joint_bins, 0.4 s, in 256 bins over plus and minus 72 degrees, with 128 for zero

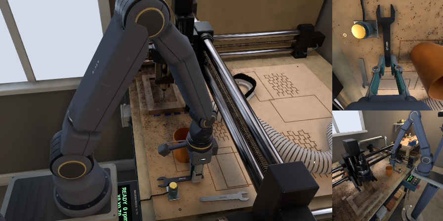R joints -5 25 7 133 -9 22 19, 402 60 18, 0 0 -100, -2 100 0, 14. Camera 238 -408 681, 12 75 -65, 99 -16 1

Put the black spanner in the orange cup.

111 105 117 130 118 141 157 0
